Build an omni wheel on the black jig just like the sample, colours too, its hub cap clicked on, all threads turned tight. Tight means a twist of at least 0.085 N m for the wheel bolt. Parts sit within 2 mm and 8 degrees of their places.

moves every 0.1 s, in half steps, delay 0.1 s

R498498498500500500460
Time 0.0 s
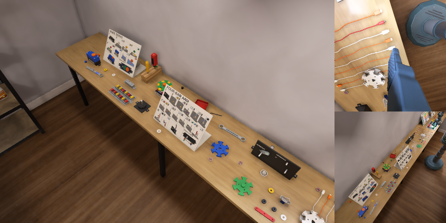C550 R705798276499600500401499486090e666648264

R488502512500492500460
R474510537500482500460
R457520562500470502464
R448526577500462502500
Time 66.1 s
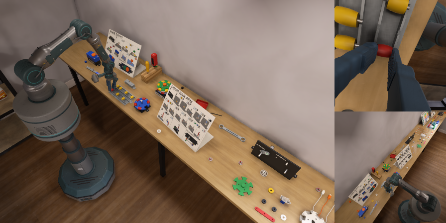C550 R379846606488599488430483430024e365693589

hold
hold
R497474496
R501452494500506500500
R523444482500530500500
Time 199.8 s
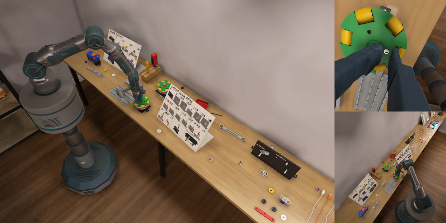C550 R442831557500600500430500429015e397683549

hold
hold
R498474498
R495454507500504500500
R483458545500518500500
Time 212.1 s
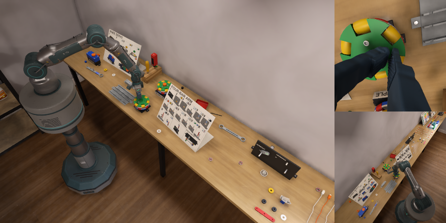C550 R444833569501600496475504597004e396687558

R530500485
R541500489
R546500495
R533500503
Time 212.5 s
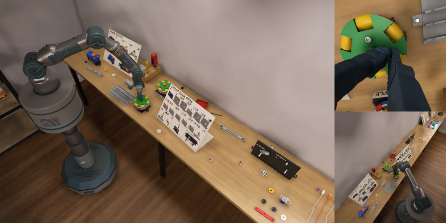C550 R447833570499600496474503597004e397689557

R509500509
R476500502
R456500493
R460500480
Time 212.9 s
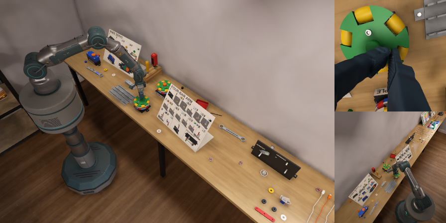C550 R448833570500600496475504597004e397689558

R483500472
R513500480
R526500484
R539500490
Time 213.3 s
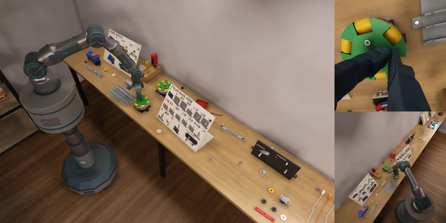C550 R445833569500600496474504597004e396687557

R543500493
R535500504
R509500509
R476500502
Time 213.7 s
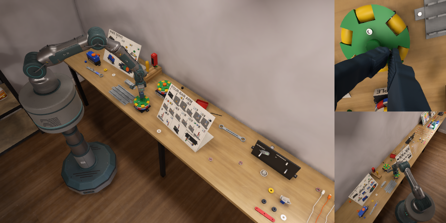C550 R450833571499600496475504597004e397691557

R456500493
R460500480
R483500472
R513500480
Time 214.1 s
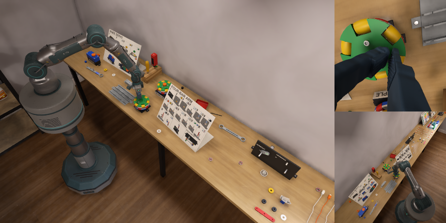C550 R444833569501600496475504597004e396687558

R528500485
R539500490
R548500494
R535500504
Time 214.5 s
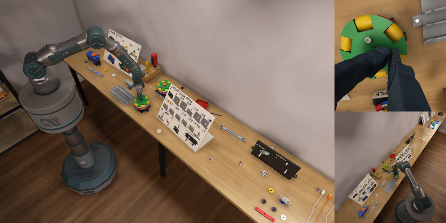C550 R447833570499600496474503597004e397689557

R509500509
R476500502
R456500493
R460500480
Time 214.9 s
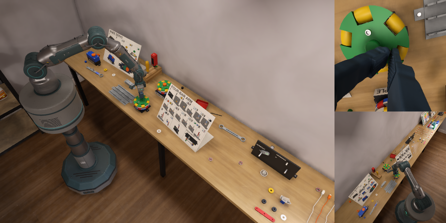C550 R448833570501600496475504597004e397689558

R486500474
R513500480
R528500483
R539500490
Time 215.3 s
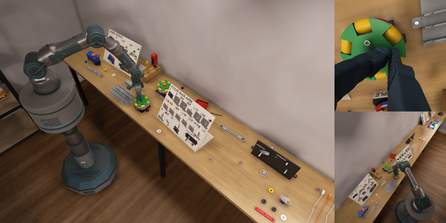C550 R445833569500600496474504597004e396687557

R546500495
R539500504
R516500510499502496510
R499496506504502497500
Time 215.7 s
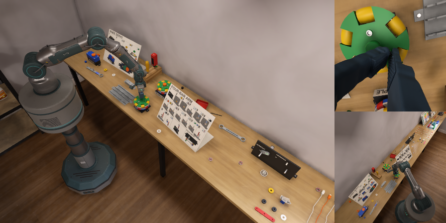C550 R449833571499600496475503597004e397690557

R488490500508500499500
R487490496
R493496495504500499500
R498498498
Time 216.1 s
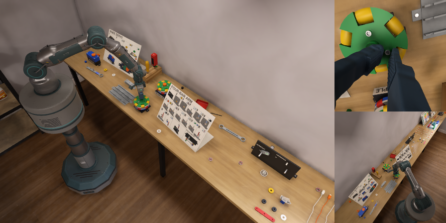C550 R448832571499600500475500597014e397688557

hold
hold
hold
R491498495500472500500
R487500492500450498500
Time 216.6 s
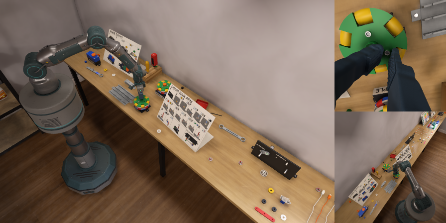C550 R448832571499600500474499597014e397688556

R491500483500458498500
R502500477
R513502478
R521502478
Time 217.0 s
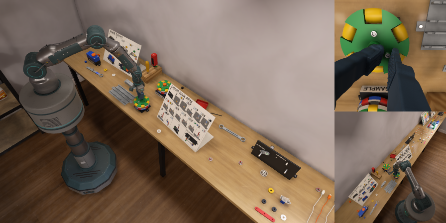C550 R447832569500600500452500588013e397687556

R523504480498508500500
R523504480498518498500
R523504480497522496500
R523504478499524494500
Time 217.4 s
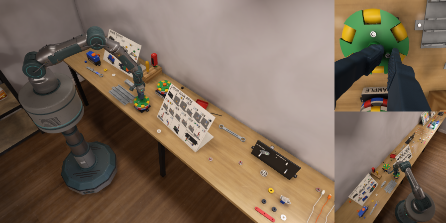C550 R447832570497600501458498591013e397689555

R523504478499524494500
R522504476497524494500
R522504474497524494500
R520504472497524492500
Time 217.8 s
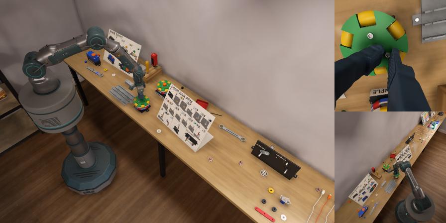C550 R447832570497600501471498596013e397689555

R520504472497524492500
R518504471497524494500
R515504469497524496500
R513504469495524495500
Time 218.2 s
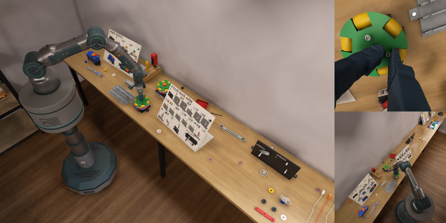C550 R448832570498600502486498599013e397689554

R511504468495524495500
R509504468495524497500
R507504466495522497500
R505504467493522497500
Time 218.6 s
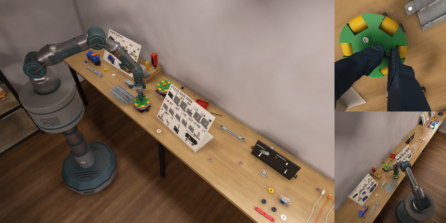C550 R449832570499600502501498600013e398688554

R503504467493522497500
R502504465496524499500
R500504465496522499500
R499504466494522499500
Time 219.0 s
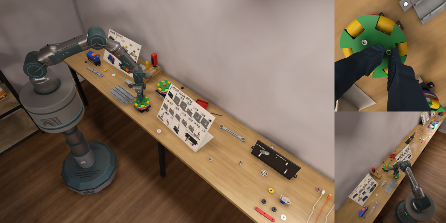C550 R449832570500600503516497599012e397688554

R497504466494522501500
R493504467494522501500
R493506467494522501500
R491506467494520501500
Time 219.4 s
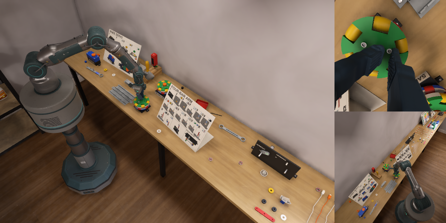C550 R450832569501600503531497595012e397688553

R489506469494514503500
hold
hold
R488504486
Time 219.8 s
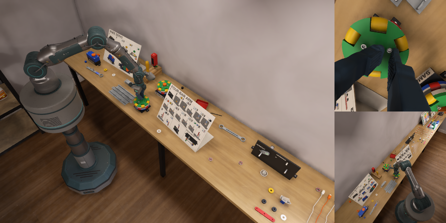C550 R450832569501600503539497592013e397687553

R488502498
R490498504
R495494505
R497494505
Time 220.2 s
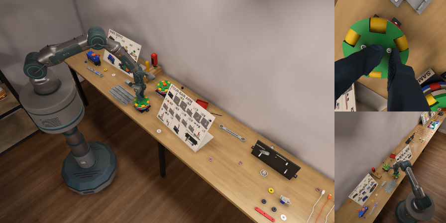C550 R450831569500600501539499592014e397688555

R498494502
hold
hold
hold
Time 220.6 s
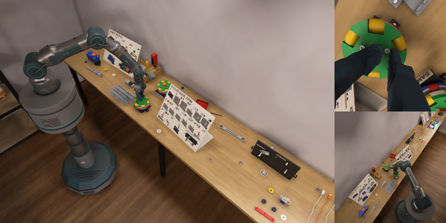C550 R449831570500600500538500592014e397688556

hold
R498474498
R495454505500504498503
R478458538500518498503
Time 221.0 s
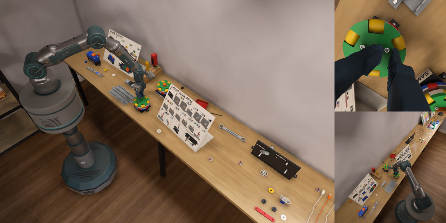C550 R449828570500600500538500592014e396687556

R453482574500536500503
R444500594500544502500
R445506596500546500500
R444508592502544500500
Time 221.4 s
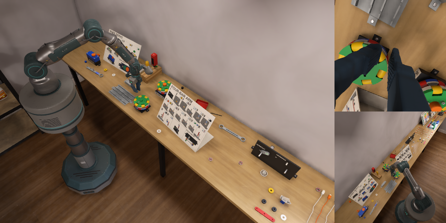C550 R441825585500600500560500580017e392681564

R444508592502544500500
R444508590502544500500
R444508592500546500500
R444508592500546500500
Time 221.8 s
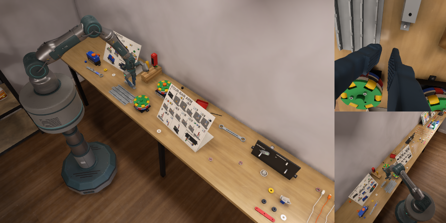C550 R430827604500600500582500558017e386682577

R446508592502544500500
R446510590502544500500
R449512585502542502500
R457520570502534502500
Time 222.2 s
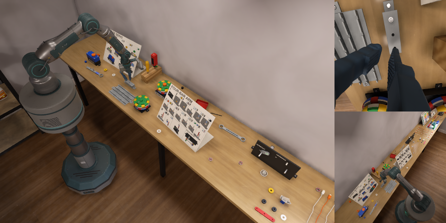C550 R419830623501600499596500529017e379684590

R470530549502524500500
R482532525500512500500
R491528508500504500500
R500514498
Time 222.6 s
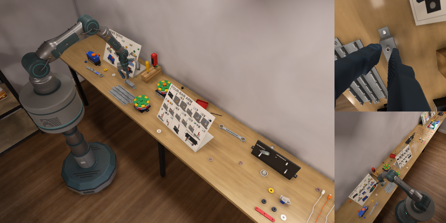C550 R414836632500600499599500514017e375691597

R499504496502500500500
hold
hold
R497510496
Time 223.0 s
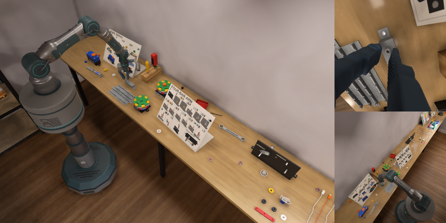C550 R414838632500600500599500514017e375693598

R497522496502500500500
R497530496
R499524496
R498512498
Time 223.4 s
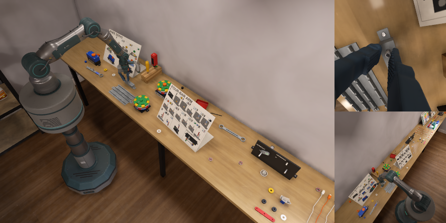C550 R413843632500600500599500514017e376696598

R498502498
hold
R497498496500500500483
hold
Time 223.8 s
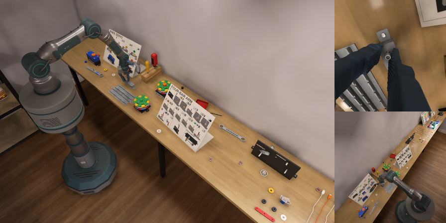C550 R413844632500600500599500514017e376698598

R500496498
hold
hold
hold
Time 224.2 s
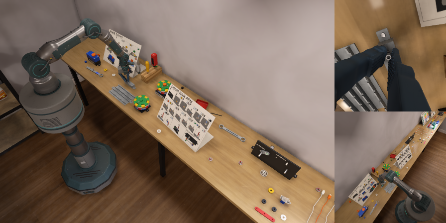C550 R414844632500600500599500514008e377698598

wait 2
R498466498
R499432494
R511406478500502500500
R521408456500506500500
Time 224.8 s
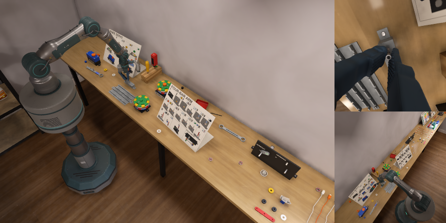C550 R414838632501600501599499514008e376692597

R539428431500510500500
R551454413500514500500
R557476402498514500500
R556484398498514498500
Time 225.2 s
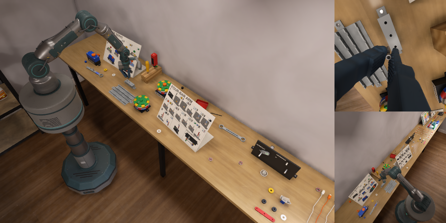C550 R421823620501600501600499508008e378679587

R556488398500514498500
R556488398500516498500
R556490398500516498500
R556490398498514498500
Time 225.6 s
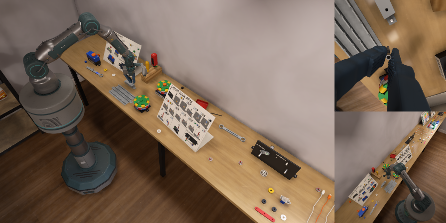C550 R433821599501600501600499497008e385677574

R558490397498514498500
R558490397498514498500
R556490398500514498500
R555492402499514496500
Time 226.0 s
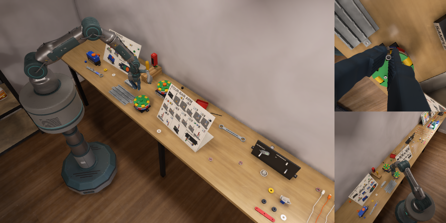C550 R445820579502600500599498487008e391678561

R547500413500514498500
R537512431498510498500
R522522458498506498500
R507526483
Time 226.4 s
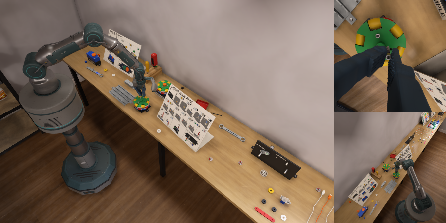C550 R455820562502600500598498478008e396681550

R500518498
hold
hold
hold
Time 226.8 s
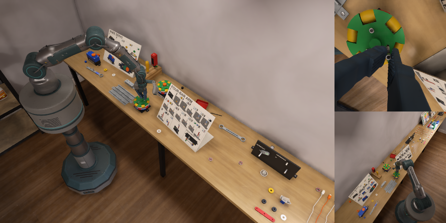C550 R457824560503600499597497477008e397684549

hold
R496502501502500498500
R496508501
R496512499500500498500
R498510498
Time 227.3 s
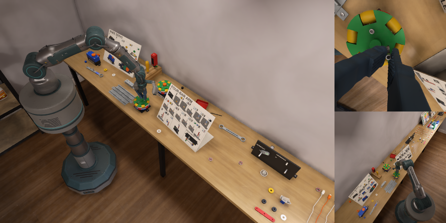C550 R456825560504600500597496477008e397684549

hold
hold
hold
R498508498
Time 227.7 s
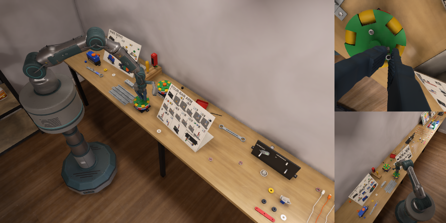C550 R456827560504600499597496477008e398686549

R500518498
R498524498
R498520498
hold
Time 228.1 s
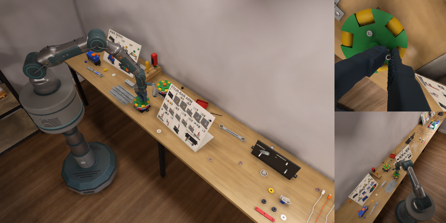C550 R456831560504600499597496477008e398688550

hold
R500496500
hold
R498498498500500500510
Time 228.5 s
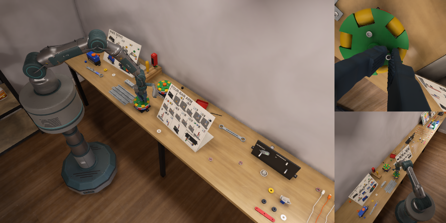C550 R456832560504600499597496477008e399690550

R498498498500500500507
hold
hold
hold
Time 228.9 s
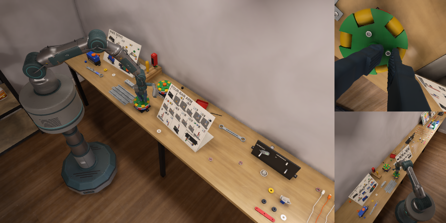C550 R457831560504600499597496477014e399690550

R498502498
R500502498
hold
R500502498
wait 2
R506506513503500508492
